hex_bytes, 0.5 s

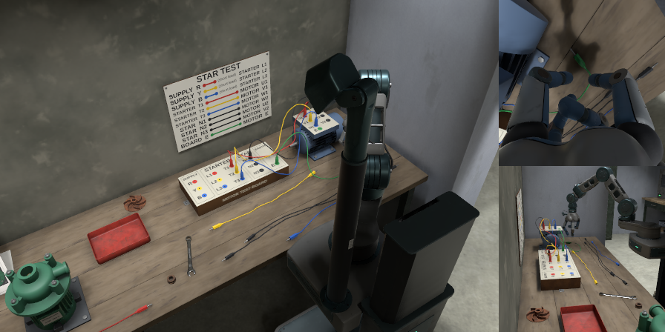R 361 1154 1377, 0 100 -1, 39 -1 -92, 0, tips 0 -34 157, 29 0 157, 0 -24 98, -28 0 157. Base. Camera 2006, -4 67 74, 100 7 0

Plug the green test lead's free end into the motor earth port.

82A8028CD80C8099B8FFF800800800800800800800800800800800800800800800
